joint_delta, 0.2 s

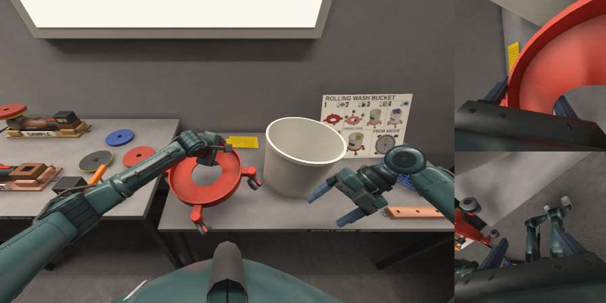R joints 11 58 -10 111 94 -94 53, 355 -275 191, -11 54 -84, -43 -78 -45, 94. L joints 50 21 -59 86 34 -57 -61, 612 30 175, 61 -35 -71, -65 28 -70, 78. Torso joints 394. Base. Head 0 42. Camera 114 0 629, 74 0 -67, 0 -100 0

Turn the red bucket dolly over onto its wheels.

R448545534532451537441500 L510473505446466450562490 B500500500 E500500
